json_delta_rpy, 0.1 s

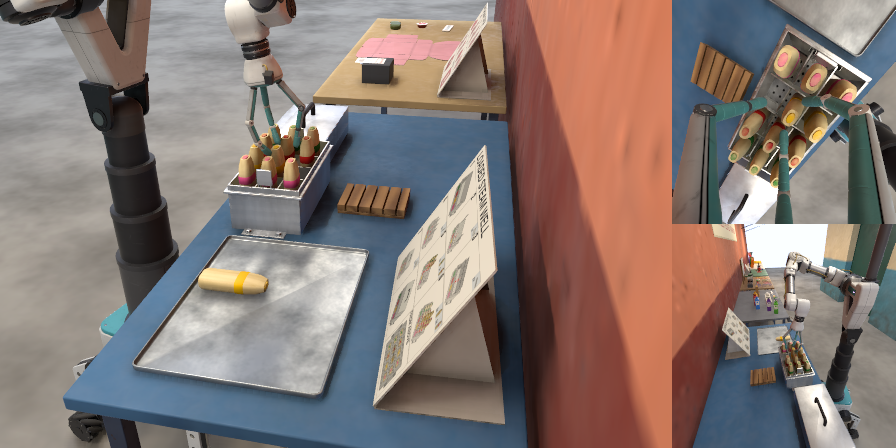R 390 91 169, 18 5 -98, -95 -25 -19, 60, tips 0 -36 199, 33 19 199, -32 18 200. Base. Camera 1107 -1009 689, -41 77 -49, 89 46 -1

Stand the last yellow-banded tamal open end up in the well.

{"arm": {"position": {"x": 7.8, "y": -17.6, "z": 5.6}, "grip": 0.34}}
